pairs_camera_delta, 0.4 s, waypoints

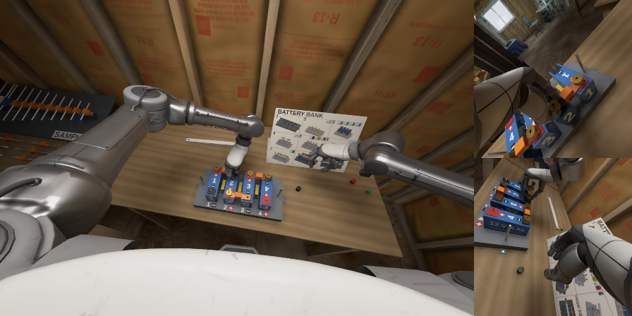R 340 37 663, 0 56 83, -78 -52 35, 29, tips 15 28 134, 26 73 135, 7 73 135, -11 44 71. L -17 54 732, 1 57 82, 48 -72 50, 15, tips 16 -34 133, 25 -64 134, 8 -67 135, -11 -47 60. Base. Head 5 55. Camera 760, 0 -57 -82

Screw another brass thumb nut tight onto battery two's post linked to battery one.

R: position x=-1 y=+0 z=+0 grip=-1 thumb thumb_x=+0 thumb_y=+0 thumb_z=+0 index index_x=+0 index_y=+0 index_z=+1 middle middle_x=+0 middle_y=+1 middle_z=+0 ring ring_x=+0 ring_y=+0 ring_z=-1 | L: position x=+1 y=+2 z=-1 rotation rx=+0.0 ry=+3.5 rz=+6.1 grip=+2 thumb thumb_x=+0 thumb_y=+1 thumb_z=+0 index index_x=+0 index_y=-1 index_z=+0 middle middle_x=+0 middle_y=-1 middle_z=+0 ring ring_x=+0 ring_y=+0 ring_z=+0 | base forward=+0 left=+0 turn_left=+0.0 | head pan=+0.1 tilt=+0.0
